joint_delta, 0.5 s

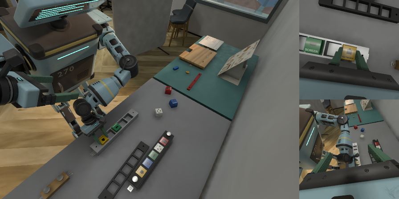R joints 96 50 -26 102 -54 95 -29, 423 -211 467, -4 83 -55, 100 7 3, 110. L joints 104 -11 -106 87 -126 82 106, 447 -137 58, 48 0 -88, 1 -100 0, 39. Torso joints 442. Base. Camera 811 -338 805, -34 58 -74, 80 59 10

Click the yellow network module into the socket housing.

R498500500500500499499500 L501500504497506500495521 B500500500
